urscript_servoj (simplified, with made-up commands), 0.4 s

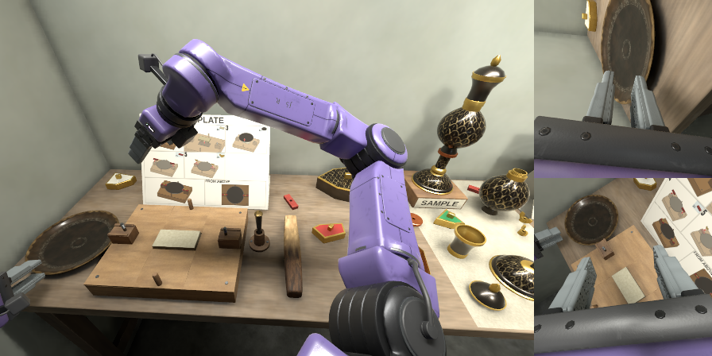R joints 122 67 92 112 60 93 8, 545 -257 326, 70 14 -71, 20 -98 0, 70. L joints 117 12 29 80 107 -21 -54, 705 23 71, 64 -65 -42, -29 30 -91, 23. Torso joints 634. Base. Head -52 37. Camera 105 -68 564, 50 -62 -60, -78 -62 0
right: servoj([2.1310, 1.1663, 1.6127, 1.9522, 1.0433, 1.6247, 0.1483])
right: rq_move(64)
left: servoj([2.0459, 0.2061, 0.4990, 1.3905, 1.8707, -0.3692, -0.9495])
left: rq_move(191)
set_torso([0.634])
set_base([0.000, 0.000, 0.0000])
set_head([-0.8992, 0.6479])

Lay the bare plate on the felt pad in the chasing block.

left: servoj([1.9951, 0.2018, 0.5004, 1.3691, 1.9233, -0.3894, -1.0134])
set_base([0.000, 0.000, 0.0007])
set_head([-0.8977, 0.6479])
